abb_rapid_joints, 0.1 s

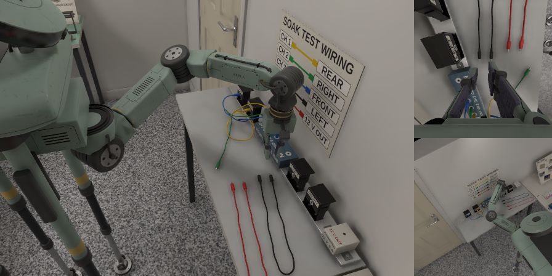R joints -40 110 83 92 -110 -96 -130, 739 -78 125, 0 0 -100, -97 24 0, 21. Torso joints 576. Base. Camera 375 -657 756, 19 73 -66, 97 -26 -1
MoveAbsJ [-40.3,110.0,82.8,92.3,-110.4,-96.3,-130.2], vmax, fine, tool0;
g_MoveTo 21.5;
Set_torso [575.6];
Set_base [0.0,0.0,0.0];

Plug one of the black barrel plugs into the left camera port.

MoveAbsJ [-37.9,107.7,86.5,93.7,-107.9,-92.5,-132.5], vmax, fine, tool0;
Set_base [0.1,0.0,0.0];
